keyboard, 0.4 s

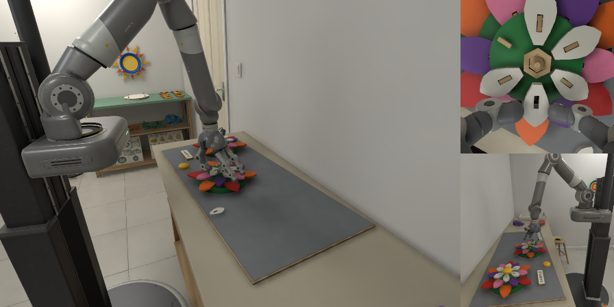R -79 483 949, 4 100 0, 86 -3 -51, 26, tips 0 -27 158, 30 111 168, 0 22 160, -30 111 168. Base. Camera 563, -1 39 92, 100 3 0

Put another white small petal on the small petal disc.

> a1 f4 w1 x15
